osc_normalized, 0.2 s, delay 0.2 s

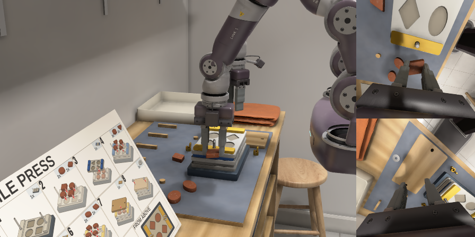R 398 -202 132, 0 1 -100, -72 69 1, 45. L 388 135 108, 1 0 -100, -100 -7 -1, 32. Base. Camera 151 1191 548, 29 -91 -31, -95 -30 -1

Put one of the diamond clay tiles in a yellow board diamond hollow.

[0.000, 0.000, 0.000, 0.000, 0.000, 0.000, 0.05, 0.087, -0.212, 0.021, 0.004, -0.006, 0.277, 0.40, 0.000, 0.000, 0.000]
